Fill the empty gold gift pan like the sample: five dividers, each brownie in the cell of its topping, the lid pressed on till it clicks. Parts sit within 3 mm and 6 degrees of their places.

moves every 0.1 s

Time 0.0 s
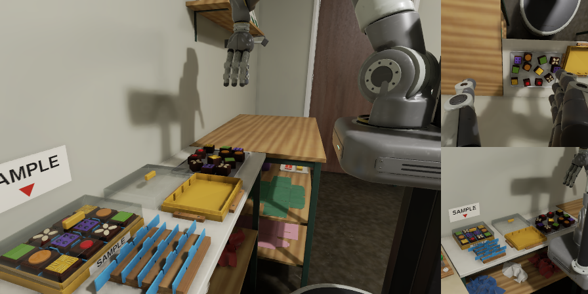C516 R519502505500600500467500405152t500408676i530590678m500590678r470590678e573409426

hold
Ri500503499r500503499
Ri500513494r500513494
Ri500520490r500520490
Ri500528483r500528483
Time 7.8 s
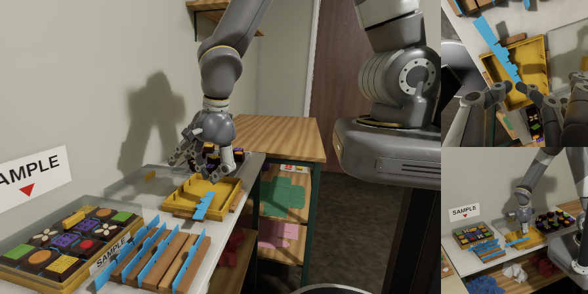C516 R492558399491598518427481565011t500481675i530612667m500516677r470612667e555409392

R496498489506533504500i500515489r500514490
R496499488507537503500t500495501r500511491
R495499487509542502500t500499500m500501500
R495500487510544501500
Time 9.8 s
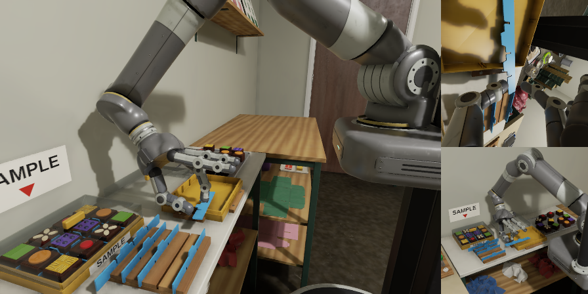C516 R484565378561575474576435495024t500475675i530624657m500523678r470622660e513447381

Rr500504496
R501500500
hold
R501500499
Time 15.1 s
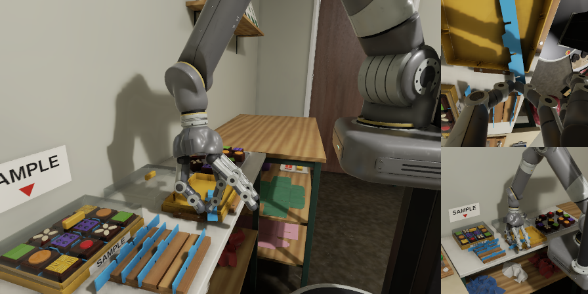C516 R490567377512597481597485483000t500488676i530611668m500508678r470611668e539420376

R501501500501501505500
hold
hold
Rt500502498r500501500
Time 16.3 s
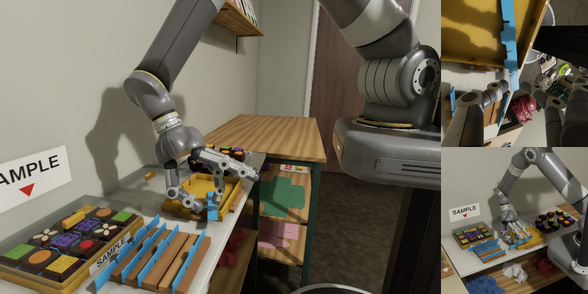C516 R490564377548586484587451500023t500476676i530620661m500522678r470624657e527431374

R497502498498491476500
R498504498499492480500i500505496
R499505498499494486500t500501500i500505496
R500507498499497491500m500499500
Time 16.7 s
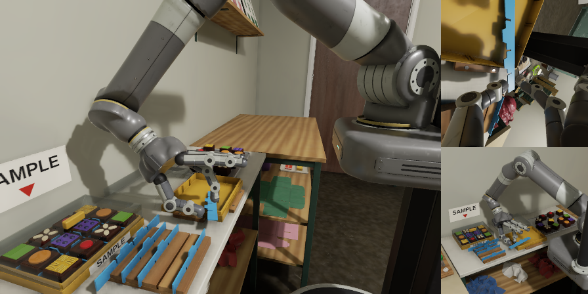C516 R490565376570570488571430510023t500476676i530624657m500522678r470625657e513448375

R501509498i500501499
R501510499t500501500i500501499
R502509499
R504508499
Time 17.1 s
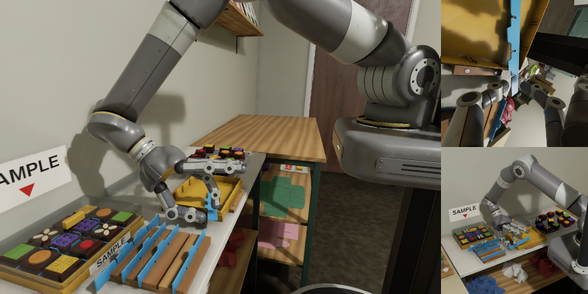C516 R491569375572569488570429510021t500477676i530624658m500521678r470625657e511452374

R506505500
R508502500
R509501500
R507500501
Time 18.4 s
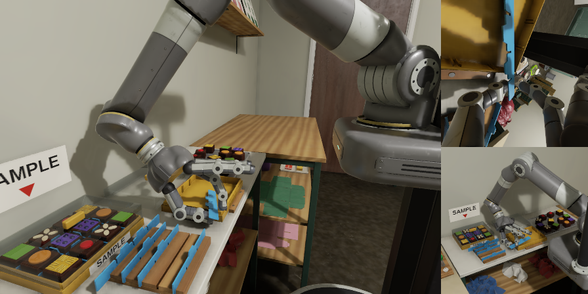C516 R495569375572569488570429510018t500478676i530623658m500519678r470625657e512450374

R499500500t500505500m500494500
R499499500t500505500m500494500
R498499500t500505500m500494500
Rt500505500m500494500
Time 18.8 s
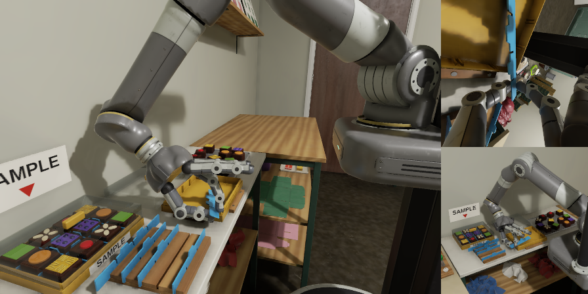C516 R494569375572569488570429510004t500485676i530623659m500512678r470625657e512450374

Rt500505500m500495500
R499500500t500502500
Rt500503499i500501499m500493497r500499501
Rt500506497i500498502m500488494r500493506
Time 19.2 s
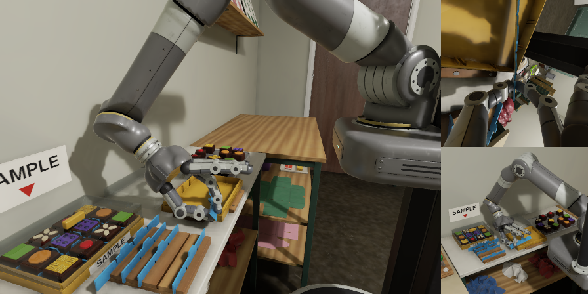C516 R493569375572569488570429510000t500487676i530622659m500509679r470625657e512450374

Rt500509496i500494505m500484492
Rt500509496i500491507r500492506
Rt500510496i500491507r500492506
Ri500494504m500485493r500492506
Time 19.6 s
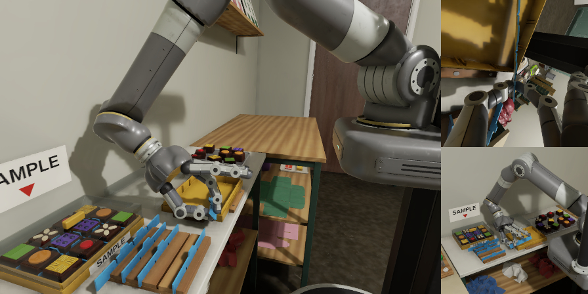C516 R494569375572569488570429510000t500488676i530612668m500508678r470616664e512450374

R499499501500502504500i500497502r500492505
R498497501501504509500r500492505
R498495500502507514500i500496502r500492505
R497495500502509519500r500492505
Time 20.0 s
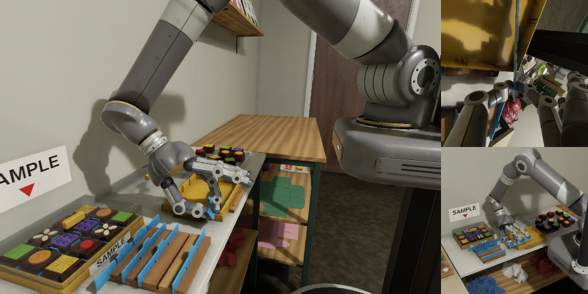C516 R493569375564575486576436506000t500488676i530609670m500508678r470607670e517443373

R496496501502510522500i500496502r500492505
R496496501502511523500i500495503r500493503
R496497500502511522500i500494503
R497499500502510521500e531470506
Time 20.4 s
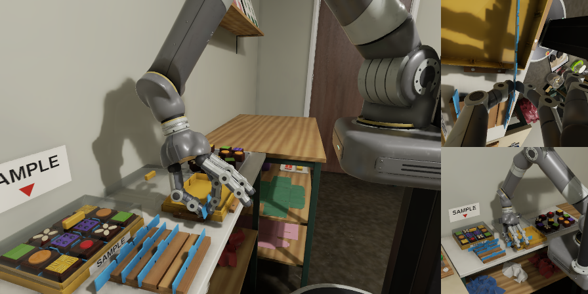C516 R490567375530593481594468488000t500488676i530602674m500508678r470597675e531427373

R497500500502508518500r500498501
R498499501501506514500i500497501
R498500500501504510500
R499500500501502506500i500497501
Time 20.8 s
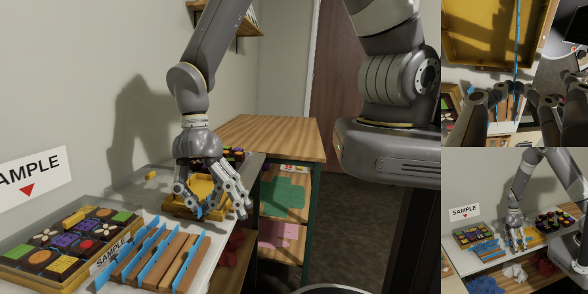C516 R489568375507598481597489477000t500488676i530597675m500508678r470595676e540419375

hold
hold
hold
Rt500505498m500492497
Rt500499500m500499500
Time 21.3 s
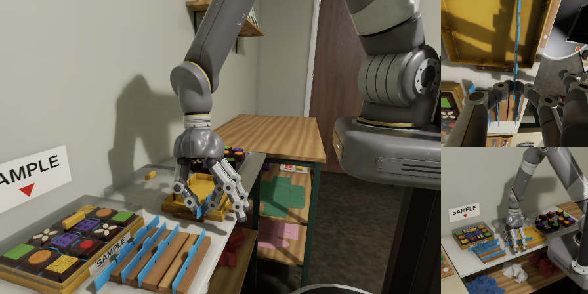C516 R489568375505598482597491477000t500488676i530595676m500508678r470595676e541419375

Rt500498500m500501500
Rt500497500m500503500
Rt500497499m500504499
Rt500497500
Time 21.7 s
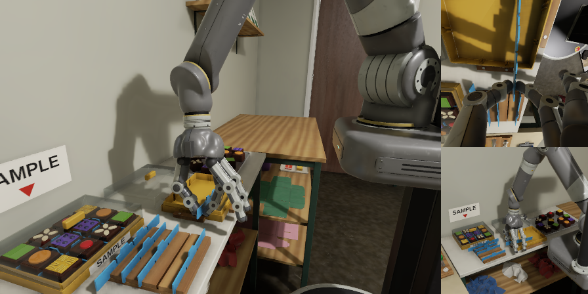C516 R489568375505598482597491477003t500485676i530595676m500511679r470595676e541419375

Rt500499500i500510495m500504500r500510495
Ri500519489r500519490
Ri500520488r500523486
Ri500518488
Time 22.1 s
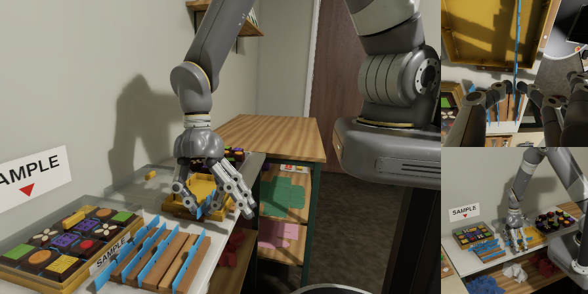C516 R489568375505598482597491477007t500484676i530608669m500514678r470609669e541419375

R501498501i500512491
R501496504t500499500i500507494r500505496
R502496507i500503497r500505496
R503497511i500505496r500505496
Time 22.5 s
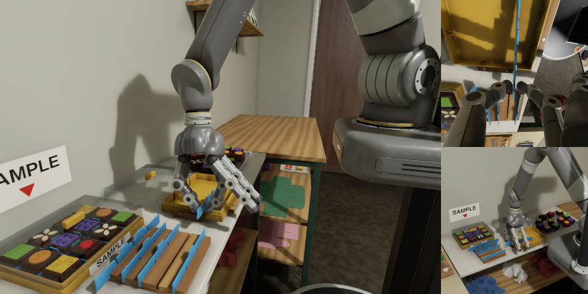C516 R489566377505598482597491477008t500483676i530620661m500515678r470620662e542418376

R503498515i500503497r500505495
R504500519i500504496
R505503520i500502498r500504496
R505504520r500503497
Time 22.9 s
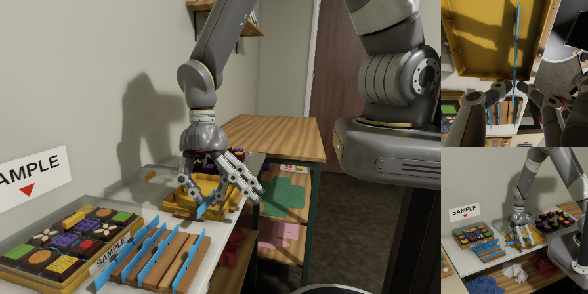C516 R491566385505598482597491477009t500483676i530624657m500515678r470620661e541417380

R504504517r500503497
R503504512
R502503507r500503497
Rr500503497
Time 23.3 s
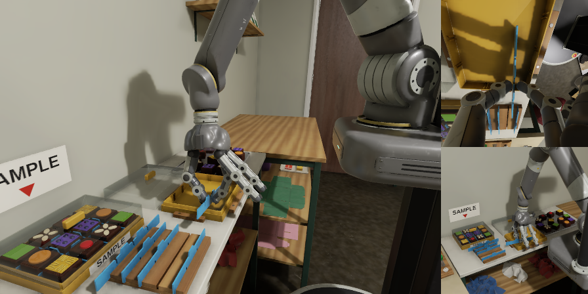C516 R492568390505598482597491477009t500483676i530625656m500515678r470619662e540418382

R500500501r500506495
hold
Rr500508493
Rt500505500m500494500r500503497
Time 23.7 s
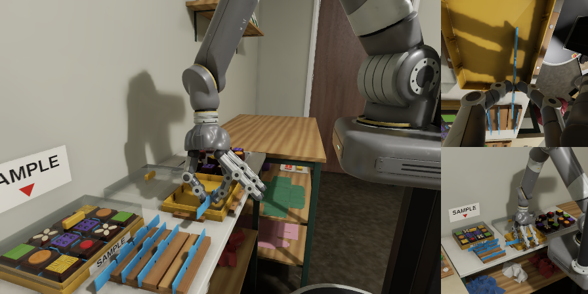C516 R492568391505598482597491477009t500483676i530625656m500515678r470624658e540418382

hold
Rm500494499
Rt500505500m500495499
Rt500502499i500499501m500495498
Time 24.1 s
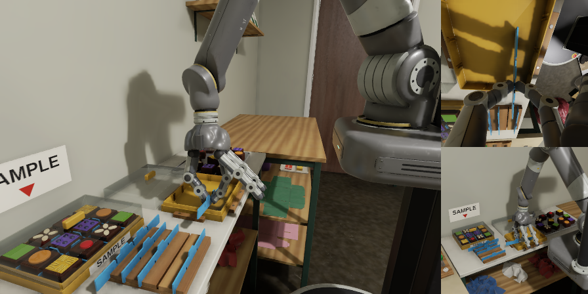C516 R492568391505598482597491477000t500487676i530625656m500510679r470624657e540418382

Rt500507496i500494505m500487494r500495504
R500499500t500512494i500493506m500479490r500493506
Rt500513494i500493506m500478489r500492506
R500496500501501500500i500492506r500492506
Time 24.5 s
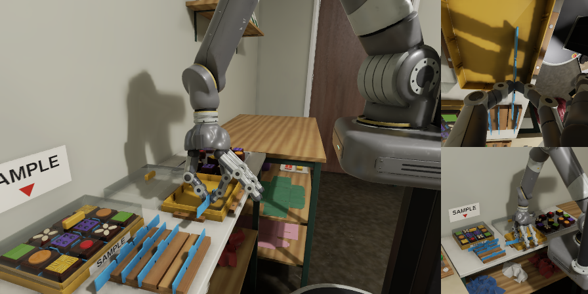C516 R492568391505598482597491477000t500488675i530619662m500508678r470618662e540418382

R500492499504502499500t500513494i500492506r500492506
R500489498507502498500i500492506m500480490r500492505
R499488498509503498500i500492505r500492505
R500488508508503498500i500492505r500492505
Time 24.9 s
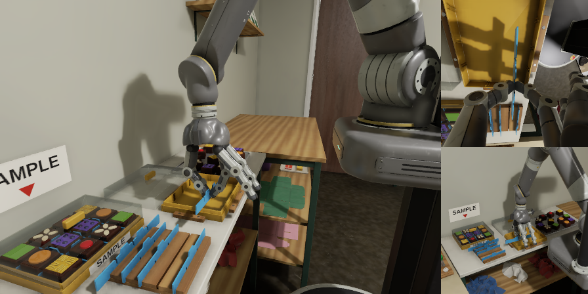C516 R492563390506599491596491473000t500488675i530609669m500508678r470608669e544416376

R503488526506502498500i500492505r500492505
R504494537505502498500i500492504r500492505
R504506537505502498500r500492504
R503511526
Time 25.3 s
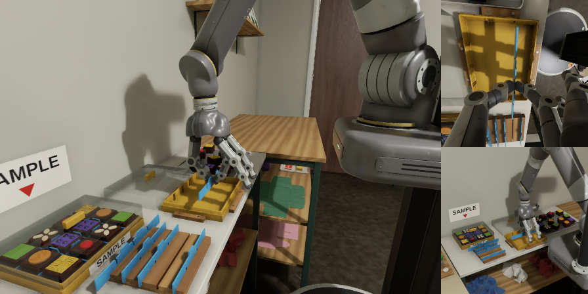C516 R494562404509600498595491469000t500488675i530599674m500508678r470599674e544416377

R501507512i500496502r500496502
hold
R501500499
R501500499501500500500
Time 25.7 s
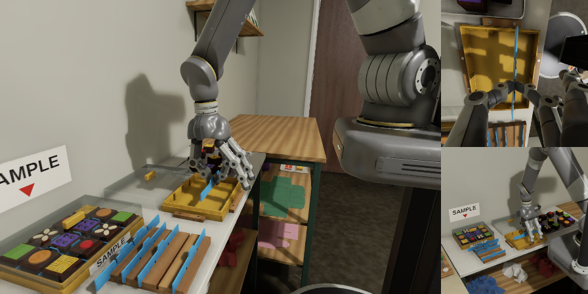C516 R495563407509600499595491469000t500488675i530596676m500508678r470596676e542417377

hold
hold
R499501500500500499500
R499504500501500497500
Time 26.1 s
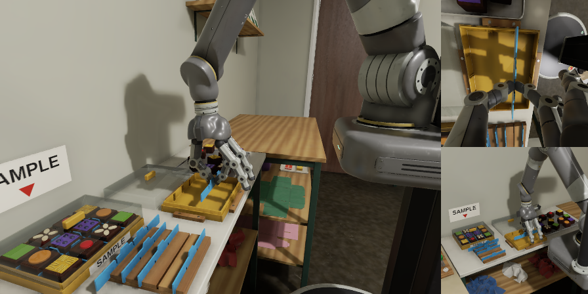C516 R495564407510600500594491469000t500488675i530595676m500508678r470595676e542418377

R499505500502500496500
R499505500
R500506500
R500506501
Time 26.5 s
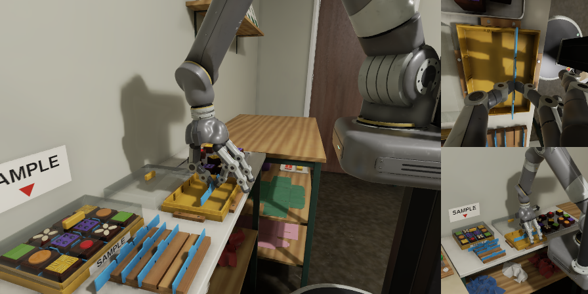C516 R494566407514599502594488468000t500488675i530595676m500508678r470595676e538420375

R500504499
R499502496
R499502496
R499503498e497504494
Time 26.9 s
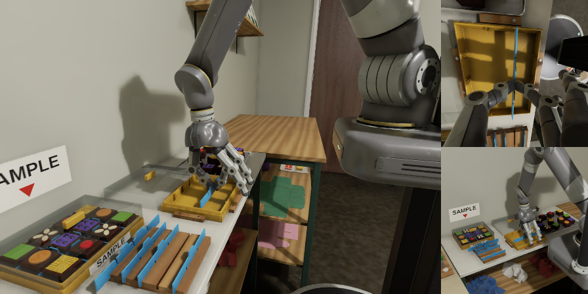C516 R494568406514599502594488468000t500488675i530595676m500508678r470595676e537421375

R500504500499499500500e497504495
R500504500498499501500
R500504500498500501500
R500504500498500501500
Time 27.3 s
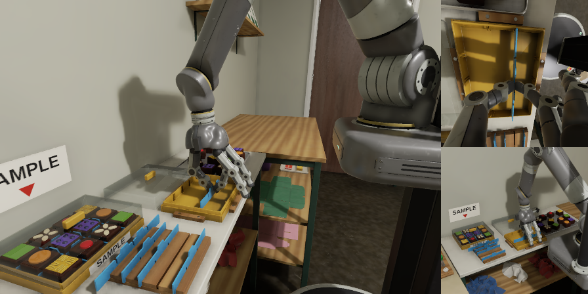C516 R494569406513599500594488469000t500488675i530595676m500508678r470595676e536422374

R501505501
R501505502498500500500
R500505502
R500505501
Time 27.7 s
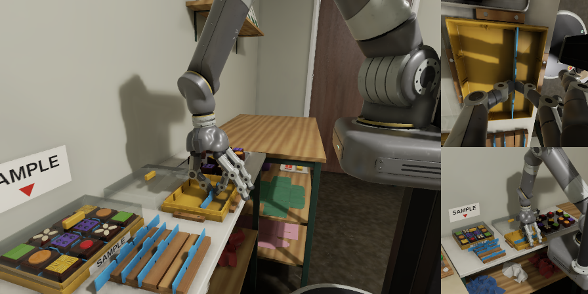C516 R494571407512599498594487470000t500488675i530595676m500508678r470595676e534423376

R500504500
hold
hold
R501502500t500506497m500489495
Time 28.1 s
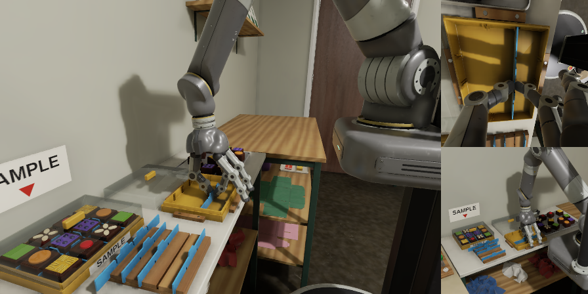C516 R494572407512599498594487470000t500488675i530595676m500508678r470595676e534424376

Rt500499500m500499500
Rt500498500m500501500
R500501500t500497500m500503500
R500500500t500496500m500503500
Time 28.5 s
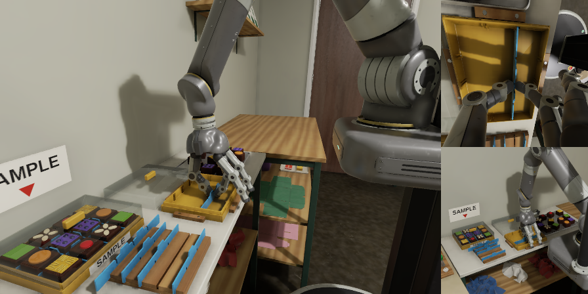C516 R494573407512599498594487470001t500486675i530595676m500511678r470595676e534424376

R500498500t500492500i500508496m500509500r500508496
R500490500t500492501i500517491m500510500r500517491
R499481498500497500500i500520487r500517490
R493476487500482499500i500518487m500504500r500514490
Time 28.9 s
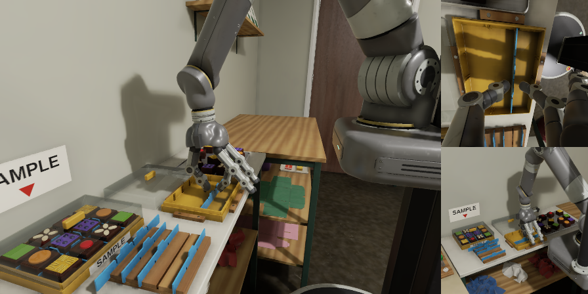C516 R494567406512599498596487475018t500478676i530612667m500520678r470611668e537421376

R485475475500465498500r500507494
R480479468500456498500i500509493r500508494
R480485467501453498500
R481490468501453497500i500503497r500507494
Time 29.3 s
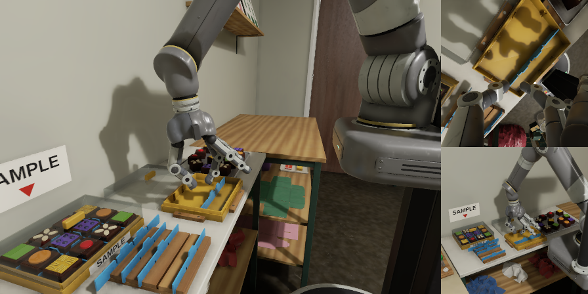C516 R485558393514599508590484541020t500478676i530624658m500521678r470617664e542419372

R482493468501453497500i500501499r500505496
R482495469501454498500i500501499r500505496
R483496469501454499500r500505496
R484498470502454499500r500505496
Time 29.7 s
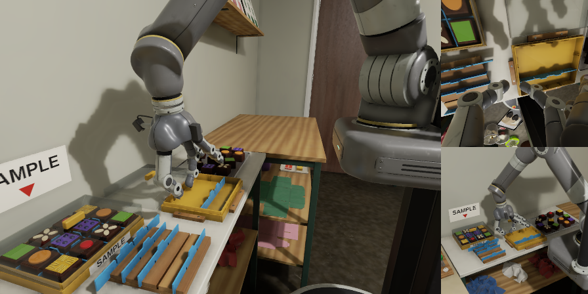C516 R477556379507598518539480590020t500478676i530625657m500521678r470621660e542419368

R484499471502453500500r500504496
R483500470502454500500
R483501471502454500500r500504496
R483503470502454501500r500503497
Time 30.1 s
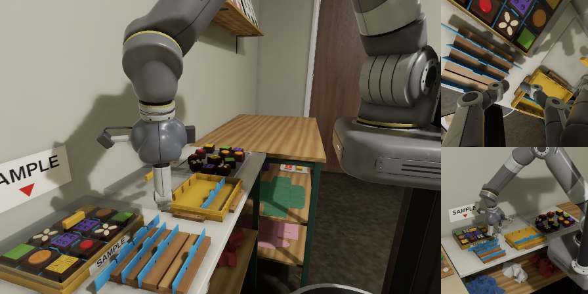C516 R468557366493597522469477592020t500478676i530625657m500521678r470621660e543420365

R483505470502454501500
R483507469501454501500
R482510469501454502500r500503497
R482515471501458502500
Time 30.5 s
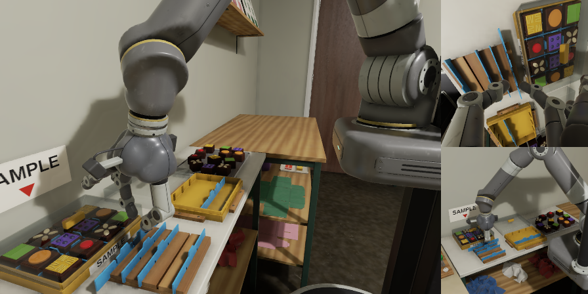C516 R460560352478596514417473549020t500478676i530625657m500521678r470620662e540422365

R485517474500465502500r500503497
R491512485499479501500r500503497
Rr500503497
Rr500503497
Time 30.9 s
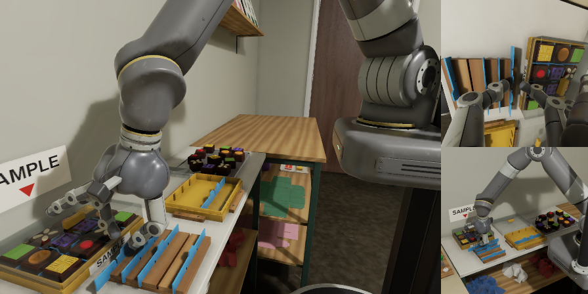C516 R456564346474596508407473525020t500478676i530625657m500521678r470617663e536425367

Rr500503497
R500501501t500504500m500496500r500508493
R500504501t500505500m500495500
R500508501t500505500r500508493
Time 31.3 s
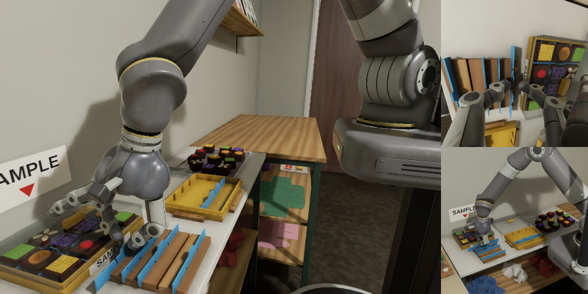C516 R456566347474596508407473526013t500481676i530625657m500517678r470621660e535425367

R500510500t500505500m500495500
R500509500t500505500m500495500
R500507500t500505500m500495500
R500505500t500505500m500495500
